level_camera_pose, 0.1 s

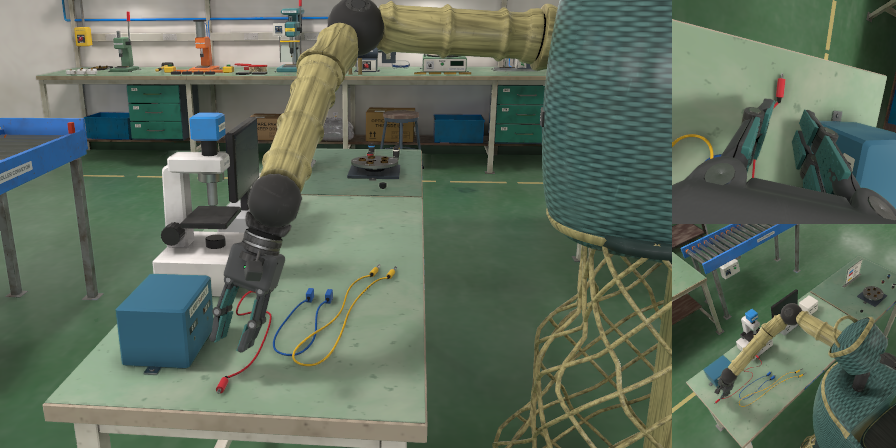R -174 525 1048, -31 93 -19, -93 -25 28, 36. Base. Camera 598, 0 31 95, 100 1 0
R457631512469593481407475528036 B500500500

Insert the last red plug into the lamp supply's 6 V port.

R456633509469593481406473523036
